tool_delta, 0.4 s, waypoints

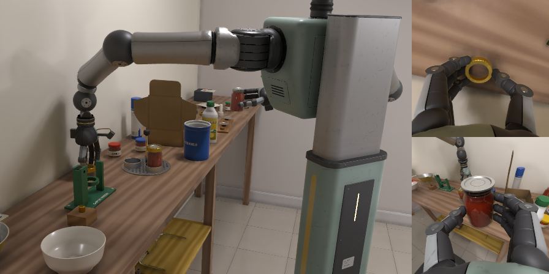R 146 367 1675, -96 20 -19, -19 0 98, 47, tips 0 -34 144, 23 31 146, 0 31 146, -23 30 146. L -389 564 1435, 0 100 0, -5 0 -100, 46, tips 0 29 144, 23 -25 145, 0 -34 147, -23 -25 145. Base. Camera 590, 1 29 96, 100 -4 0

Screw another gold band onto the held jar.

R501500500500500500486t500531490i500480494m500482495r500483496 L519491427500500500485t500471489i500513496m500526493r500514496 B500500500
